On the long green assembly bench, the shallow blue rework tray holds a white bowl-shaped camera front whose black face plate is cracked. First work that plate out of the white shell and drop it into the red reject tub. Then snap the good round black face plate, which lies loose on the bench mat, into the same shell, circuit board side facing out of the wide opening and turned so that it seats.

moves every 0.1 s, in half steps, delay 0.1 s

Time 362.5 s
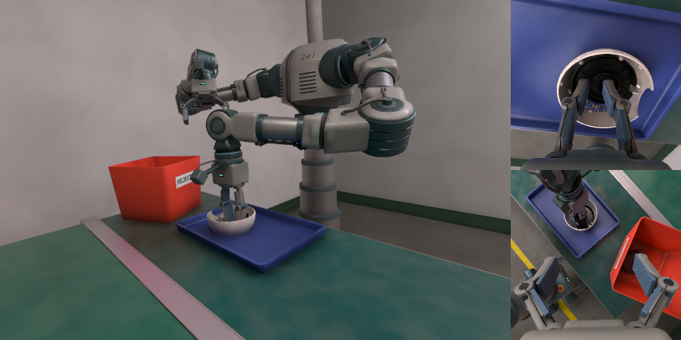C512 R465503437505582443400500491096e432483538 L484559397500600499423500564020e560510374

L502538504503500503500
L502544504503500503500
L501546506503500503500
L501550506
hold
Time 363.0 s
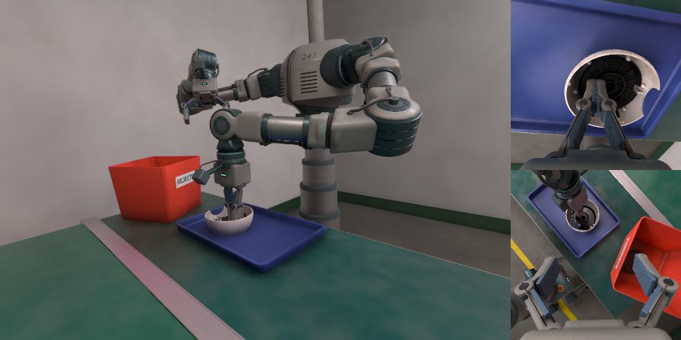C512 R466503438505582443400499491096e432483538 L484559396497600501423497564000e562510374

L501550506502500499500
hold
hold
L502532504
L503516503
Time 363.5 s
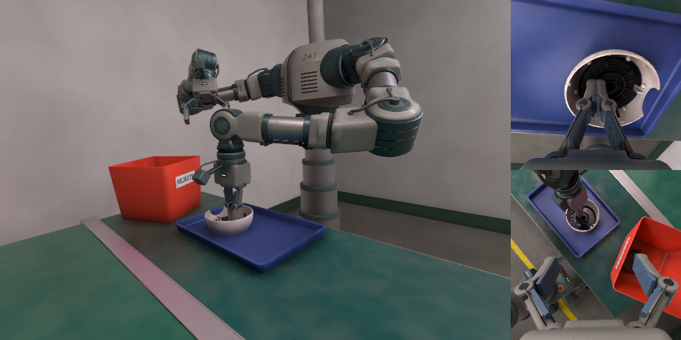C512 R465503437505582443400500491096e432483538 L484559396497600502423496564000e562510373

L503502503
L503488503
L501480506499500498500
L493476510497500497500
L489480514497500497500
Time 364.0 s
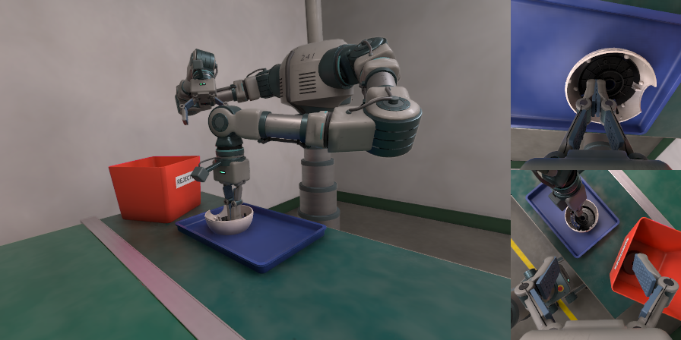C512 R465503437505582443400500491096e432483538 L484556397498600501423498564000e561509373

L489488514497500497500
hold
hold
R503496501 L500498504499510498540
L495500509498518496540
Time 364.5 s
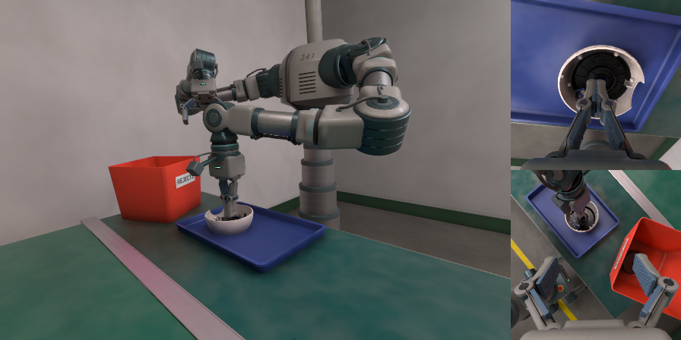C512 R465503437505582443400500491096e432483538 L482555399500600500425501566000e557509374

L493506510496514495540
L495512509496506495540
L496516506496502495500
L500518504496500495500
L501516502
